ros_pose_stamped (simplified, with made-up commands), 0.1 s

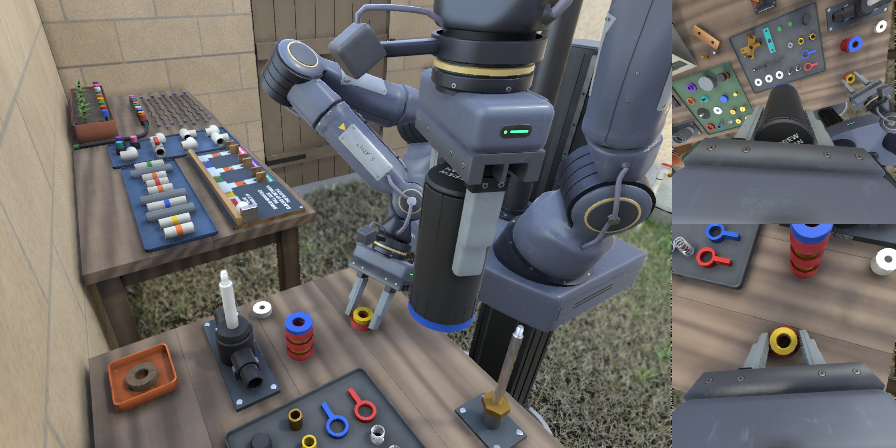R 371 31 18, 52 19 -83, 34 -94 0, 43. L 469 293 371, 0 0 -100, -38 -93 0, 57. Base. Camera 694 496 556, -42 -74 -52, -87 49 0
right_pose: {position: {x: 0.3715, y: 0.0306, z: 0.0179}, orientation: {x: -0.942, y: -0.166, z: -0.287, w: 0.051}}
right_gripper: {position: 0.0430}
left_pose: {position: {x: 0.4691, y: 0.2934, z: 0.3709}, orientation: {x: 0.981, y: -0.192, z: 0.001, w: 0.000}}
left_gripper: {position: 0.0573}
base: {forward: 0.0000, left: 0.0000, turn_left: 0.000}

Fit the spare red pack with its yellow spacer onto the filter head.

right_pose: {position: {x: 0.3719, y: 0.0302, z: 0.0223}, orientation: {x: -0.942, y: -0.166, z: -0.287, w: 0.051}}
right_gripper: {position: 0.0378}
left_pose: {position: {x: 0.4691, y: 0.2936, z: 0.3711}, orientation: {x: 0.981, y: -0.192, z: 0.001, w: 0.001}}
left_gripper: {position: 0.0473}
base: {forward: -0.0002, left: -0.0001, turn_left: 0.000}
